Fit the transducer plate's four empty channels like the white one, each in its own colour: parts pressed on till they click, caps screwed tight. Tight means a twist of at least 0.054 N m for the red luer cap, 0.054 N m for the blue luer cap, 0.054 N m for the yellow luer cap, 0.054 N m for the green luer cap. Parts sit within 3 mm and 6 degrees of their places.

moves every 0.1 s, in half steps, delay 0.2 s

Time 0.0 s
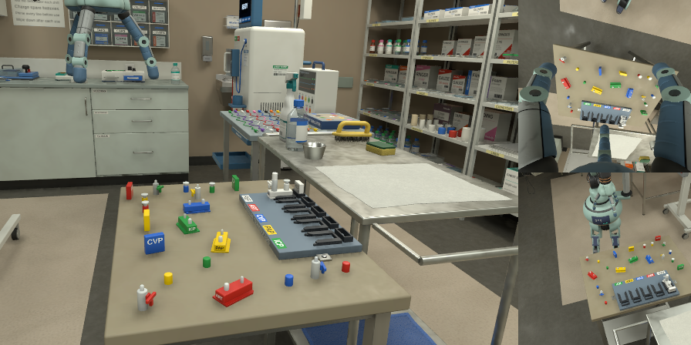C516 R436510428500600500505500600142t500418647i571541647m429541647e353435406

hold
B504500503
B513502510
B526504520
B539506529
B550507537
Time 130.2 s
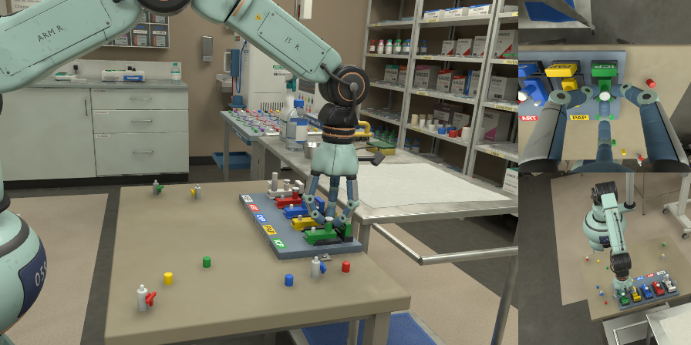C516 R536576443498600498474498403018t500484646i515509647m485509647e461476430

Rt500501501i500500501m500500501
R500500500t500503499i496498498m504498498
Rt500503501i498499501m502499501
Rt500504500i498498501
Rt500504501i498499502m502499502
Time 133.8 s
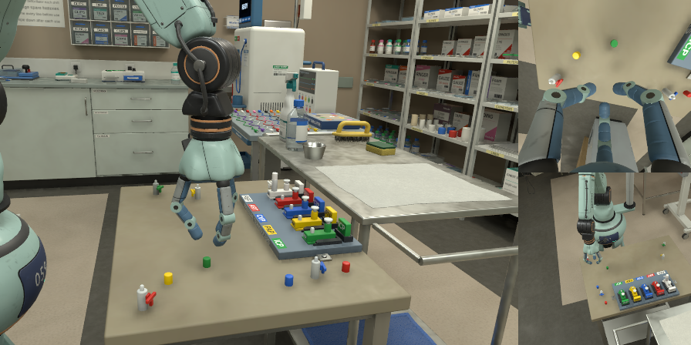C516 R481568400501600501600498509030t500477646i520511647m480511647e425440411

R441546452499424501500
R466550469499452501500
R485540487499480501500
R494522497
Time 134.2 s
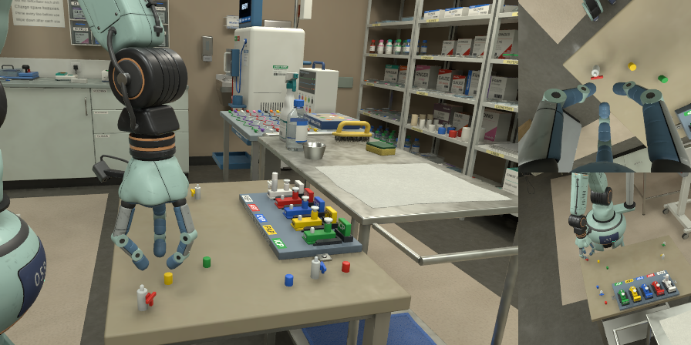C516 R465574387501600502575498567030t500477646i520511647m480511647e421438406

R499508499
hold
hold
hold
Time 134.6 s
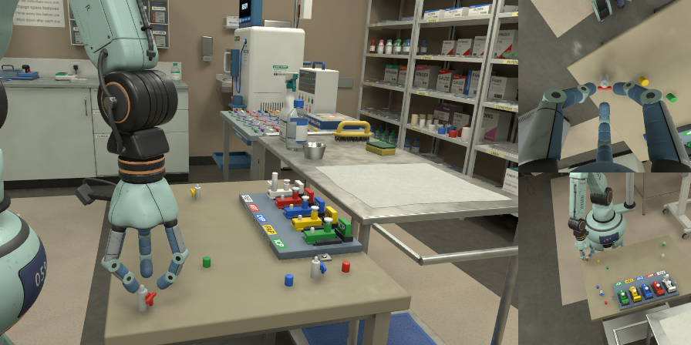C516 R462579386500600501568499573030t500477646i520511647m480511647e425441404

R503514500
R504528502499500499500
R503532500
R500526500
R500516500
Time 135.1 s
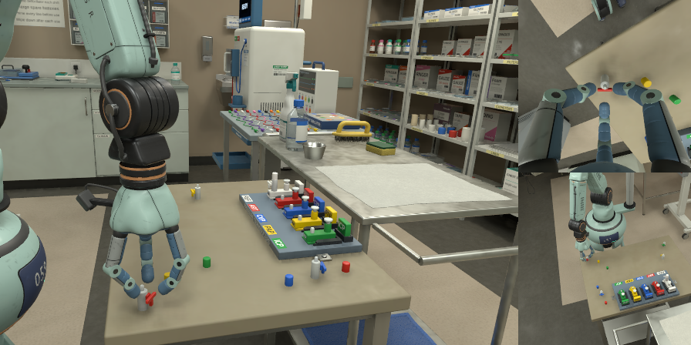C516 R463582386501600501568499573030t500477646i520511647m480511647e428442403

R500510500
hold
hold
hold
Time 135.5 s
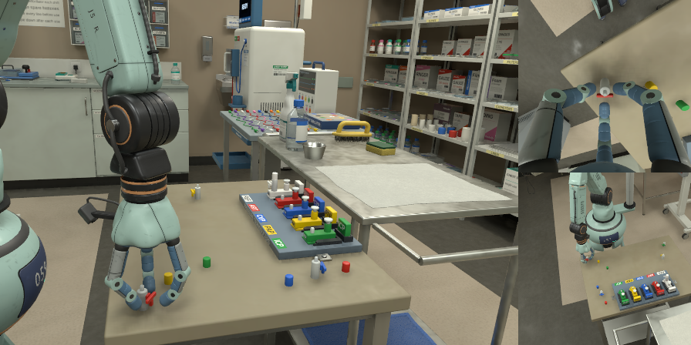C516 R463586386501600501568499573030t500477646i520511647m480511647e431444402

Rt500505500i495497500m504498500
hold
Rt500505500m504498500
Rt500505500i495497500m505498500
Rt500505500i495497500m504498500
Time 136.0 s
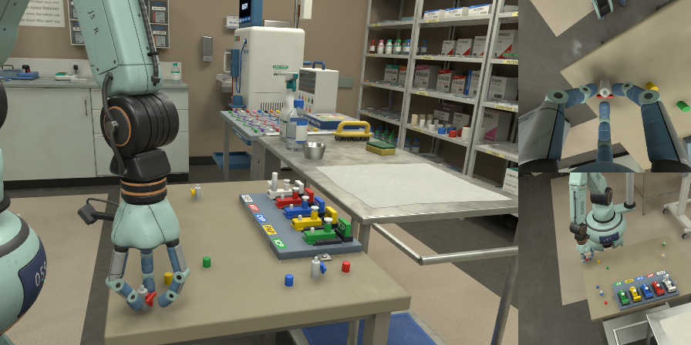C516 R463586386501600501568499573024t500480646i517510647m482510647e431445402

Rt500505500i495497500m504497500
Rt500499500i500500499m504497500
Rm505497500
Rm505498500
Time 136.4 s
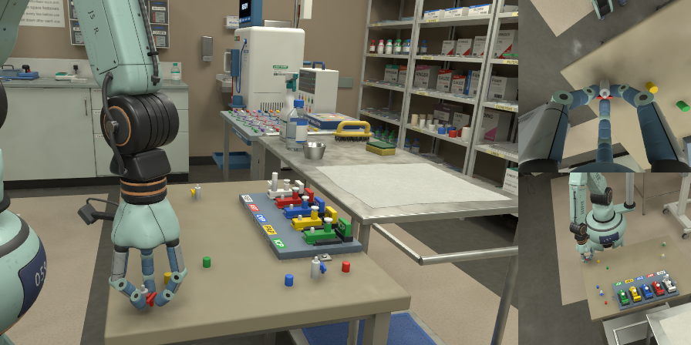C516 R463586386501600501568499573015t500485647i513508648m487508647e431444402

Rm505497500
Rt500504499i496498499m503498498
Rt500508497i491495496m507496495
Rt500511495i486493493m512493492
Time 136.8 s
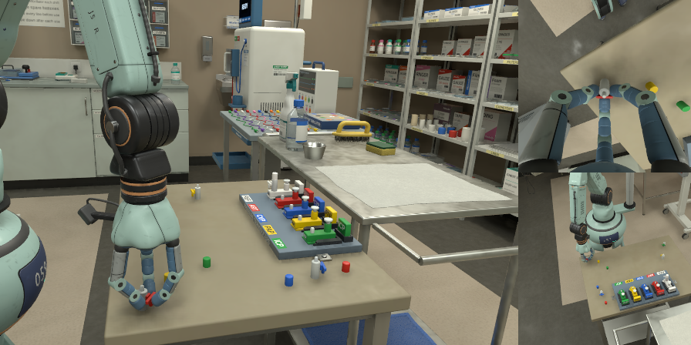C516 R463586386501600501568499573014t500483647i514508647m491505648e431445402

Rt500511494i486492492m513492491
Rt500510495
hold
hold
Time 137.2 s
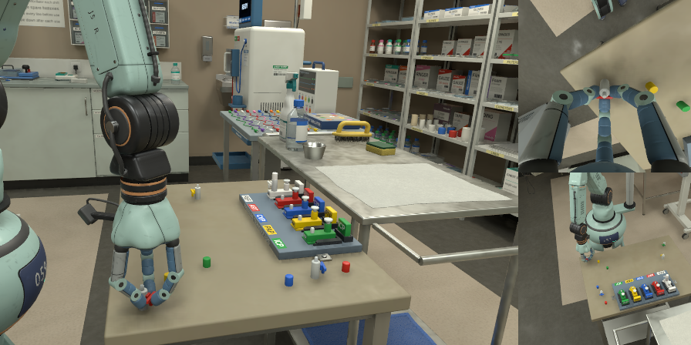C516 R463586386501600501569499573010t500486646i512507646m492505646e431445402

R501480501t500510495i486492492m513492491
R504458507500504500500m514492491
R515442530500526500500
R527436557501552501500
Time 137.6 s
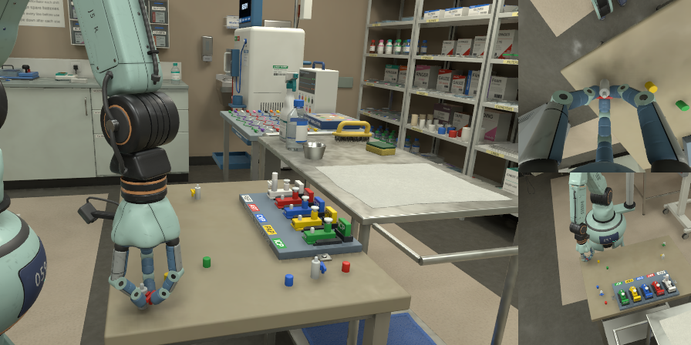C516 R463585386501600501569499573009t500486646i512507646m492505646e430444403

R540452583501568501500
R549476599501576501500
R555494608501580501500
R555500611501580499500
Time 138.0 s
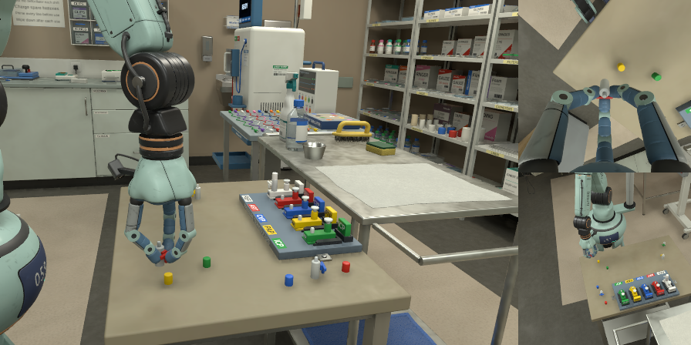C516 R469573397501600500588499547009t500486646i512507646m492505646e421438410

R555502611501580499500
R552502608503578500500
R553502609503580500500
R555502611501580499500
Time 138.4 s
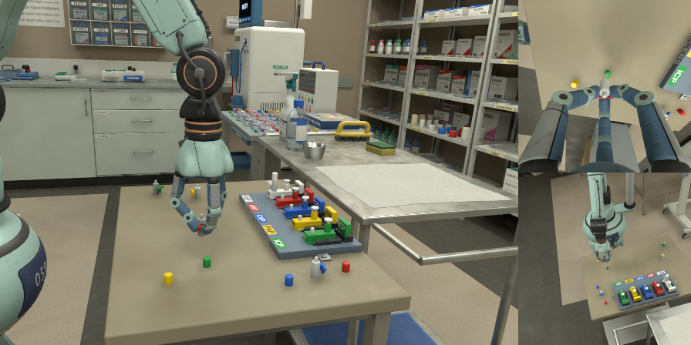C516 R480572420501600499600499490009t500486646i512507646m492505646e426441419

R555502611501580499500
R553502609503578500500
R552502608503578500500
R552502608501580499500
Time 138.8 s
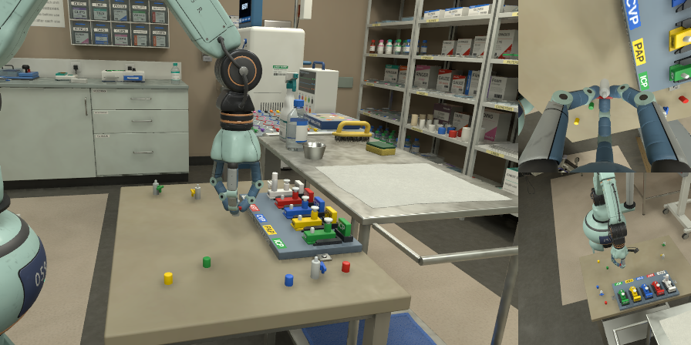C516 R492572443500600499577499436009t500486646i512507646m492505646e434447428

R553502609501580499500
R553502606501578499500
R551502601501574499500
R543504586501564499500
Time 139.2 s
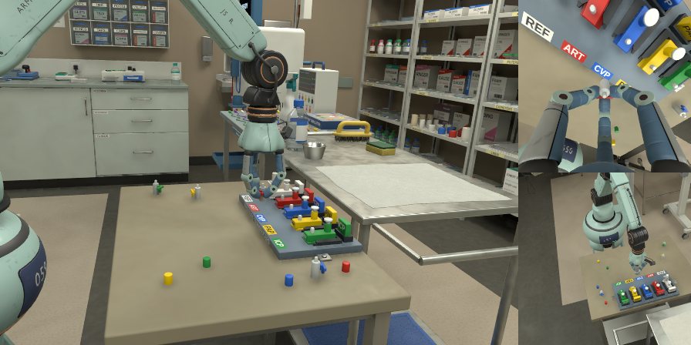C516 R503572467500600499529499404009t500486646i512507646m492505646e441456439

R528512559501544499500
R515518530501524499500i485493491m513492491
R507512510
hold
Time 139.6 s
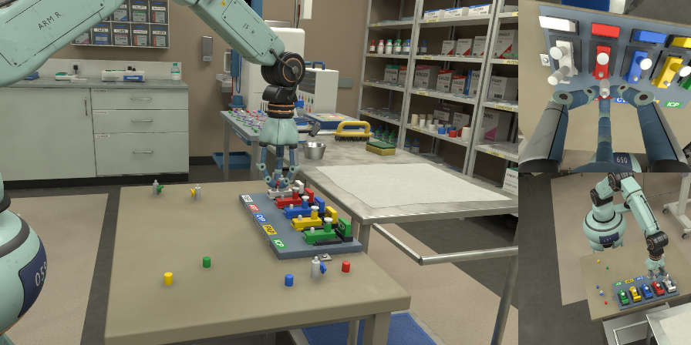C516 R513573485499600499484499401009t500486646i512507646m492505646e448467448

hold
hold
R500500500
hold
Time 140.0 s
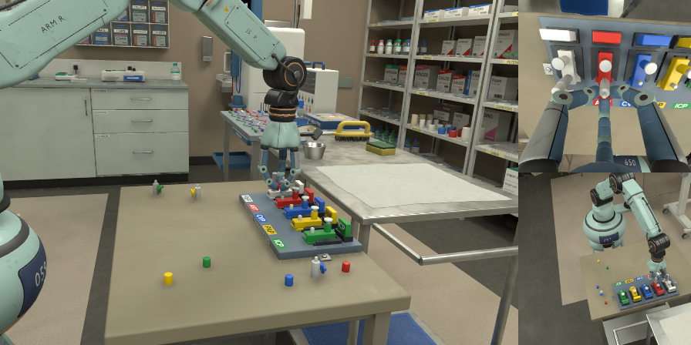C516 R513574486500600499480499402009t500486646i511507646m492504646e448468449

hold
R500502500501502501500
R500504500504502504500
R500506500504502504500
R500508500
R499508499
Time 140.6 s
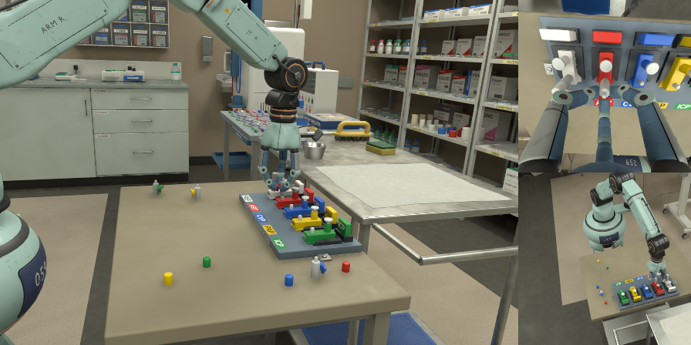C516 R513575486498600501479501402009t500486646i511507646m492504646e449468449

R499508499
R500506500
hold
hold
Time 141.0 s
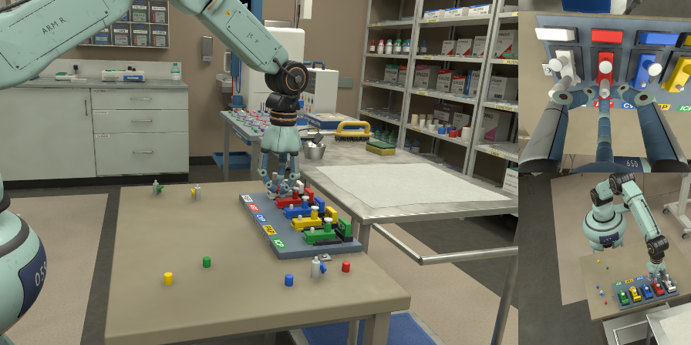C516 R513577486498600502478501402009t500486646i511507646m492504646e450469449

Ri487492492
hold
R500504500
R500508500t500508497i490494495m510495495
Rt500503499i496498498m503498498
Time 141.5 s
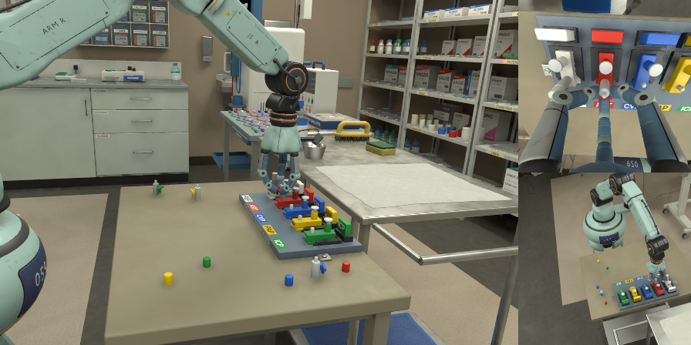C516 R513577486498600502478501402009t500486646i512507646m492504646e450469449

Rt500499500i501501500m499500500
Rt500497500i503502500m497501500
Rt500495500i504502500m496502500
hold
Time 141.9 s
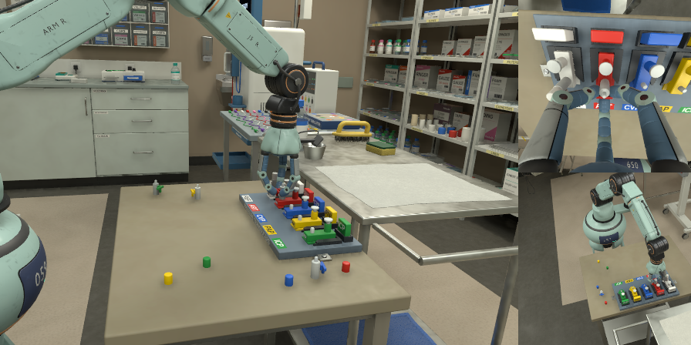C516 R513578486498600502478501402012t500485646i513508646m491505646e450470449

Rt500498500i502501500m495503500
Rm495503500
R501498499i501500500m496503500
R501490499
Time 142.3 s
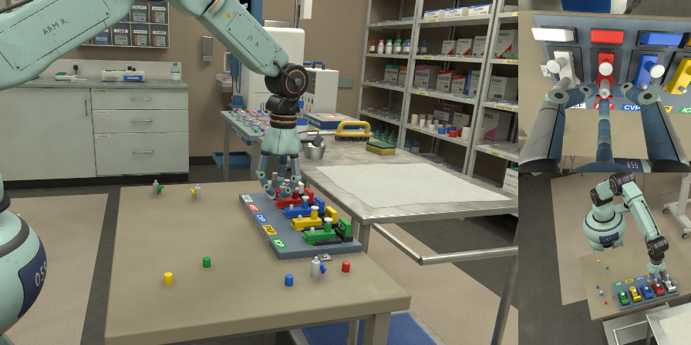C516 R513578486498600502478501402020t500480646i516510646m487507646e450470449

R503482500m501500500
R510474505497500497500t500504498i496498498m505497498
R514470506494500497500t500504500i497498500m503498500
R510476505m503498501
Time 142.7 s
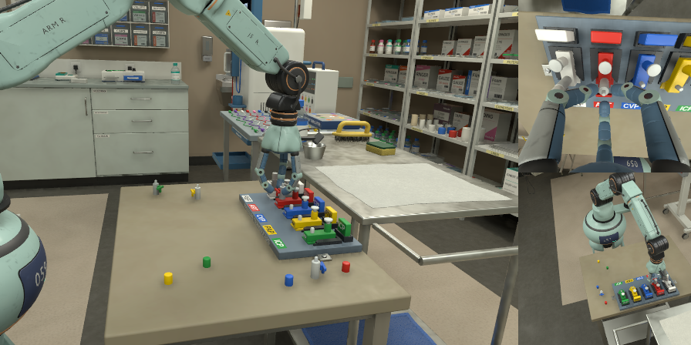C516 R514576486498600502478501402024t500480646i517510646m483510646e450469449

R506486503499500499500t500502501i498499501
R503494500499500499500t500501500i499499500m502499500
Rt500505498i493496497m507496496
Rt500502499i498499499m503499498
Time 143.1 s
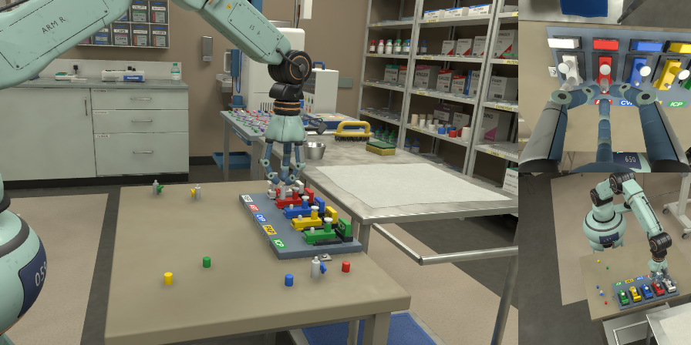C516 R516571487499600499478499402016t500484646i514508646m487507647e449469449

Rt500504498i495497497m506497497
Rt500502501i499500502m500500502
Ri500500502
Rt500501502i500500503m500500503
